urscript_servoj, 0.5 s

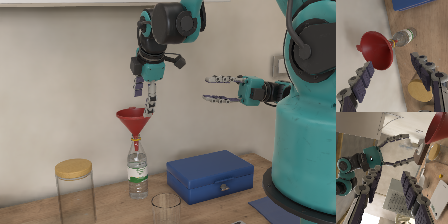R joints 9 75 154 98 95 -3, 629 -19 363, 7 99 14, 8 13 -99, 40. L joints 1 37 143 3 58 -92, 678 176 340, 54 -3 -84, -84 -1 -54, 72. Torso joints 467. Camera -231 518 570, 88 -40 -26, -42 -91 -2
servoj([0.1581, 1.3164, 2.6820, 1.7070, 1.6612, -0.0608]) # right
rq_move(168) # right
servoj([0.0129, 0.6425, 2.4925, 0.0489, 1.0048, -1.5988]) # left
rq_move(96) # left
set_torso([0.467])

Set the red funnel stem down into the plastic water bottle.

servoj([0.1578, 1.3171, 2.6805, 1.7059, 1.6599, -0.0602]) # right
servoj([0.0141, 0.5073, 2.4327, 0.0430, 1.0009, -1.6007]) # left
rq_move(1) # left
